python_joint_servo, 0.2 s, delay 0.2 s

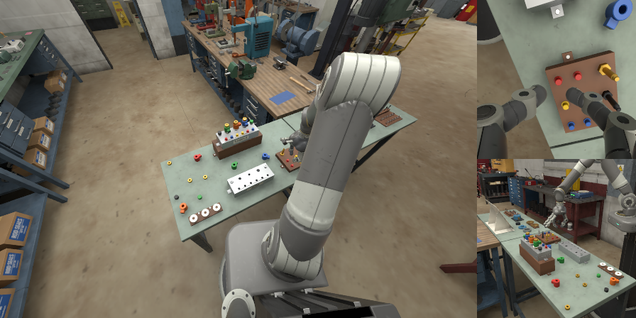R joints 21 30 -4 111 -6 44 -44, 528 -210 154, 3 1 -100, 100 7 3, 24, tips 0 -25 175, 30 122 160, 0 23 178, -30 121 160. Torso joints 867. Base. Camera 14 149 867, 59 -5 -81, -9 -100 0
arm.servo_j([0.372, 0.516, -0.073, 1.937, -0.109, 0.773, -0.774])
arm.gripper.move(0.024)
arm.move_thumb(0.000, -0.025, 0.175)
arm.move_index(0.030, 0.122, 0.160)
arm.move_middle(0.000, 0.023, 0.178)
arm.move_ring(-0.030, 0.121, 0.160)
torso.move(0.867)
base.move(0.000, 0.000, 0.000)

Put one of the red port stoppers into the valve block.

arm.servo_j([0.368, 0.611, -0.126, 1.884, -0.030, 0.710, -0.594])
arm.gripper.move(0.025)
arm.move_thumb(0.000, -0.025, 0.176)
arm.move_index(0.030, 0.125, 0.156)
arm.move_ring(-0.030, 0.124, 0.157)
